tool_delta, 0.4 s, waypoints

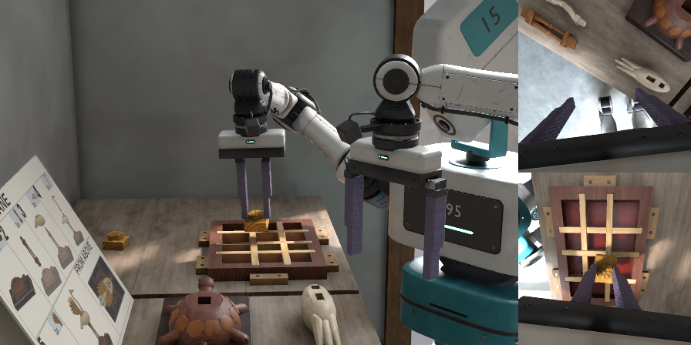R -9 478 1621, 5 100 3, -99 4 10, 32. L 187 406 1138, 0 100 0, -67 0 74, 128. Base. Camera 1342, 0 24 97, 100 1 0

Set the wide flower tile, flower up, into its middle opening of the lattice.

R484479521502498486490 L500500500500500500500 B500500500
